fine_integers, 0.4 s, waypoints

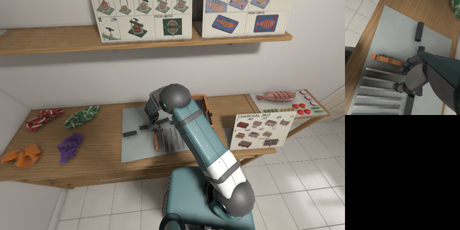R 427 327 137, -8 -59 -80, 11 79 -60, 39, tips 15 20 124, 21 74 125, 4 74 125. Base. Head 7 55. Camera 12 182 953, 57 7 -82, 12 -99 0
42699,32699,13727,-2036,-29391,9746,3894,1525,1990,12386,2125,7370,12513,437,7400,12519,0,0,0,1202,9608

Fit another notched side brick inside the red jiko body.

38300,35491,11110,4665,-30409,10152,3891,1529,2002,12388,2130,7423,12517,441,7480,12554,-1,1,-3,1200,9608
